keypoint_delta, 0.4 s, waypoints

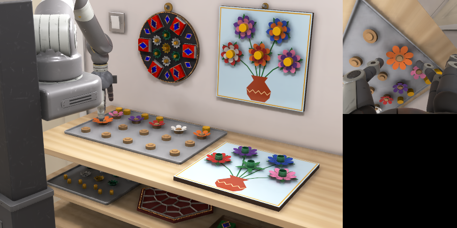R -283 665 1990, 0 100 3, -6 -3 100, 86, tips 0 -56 176, 30 123 158, 0 54 178, -30 124 157. Base. Camera 1527, 0 32 95, 100 -1 0

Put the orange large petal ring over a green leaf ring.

R500504500499500495501500505t500500500i500501499m500500500r500499501 B500500501
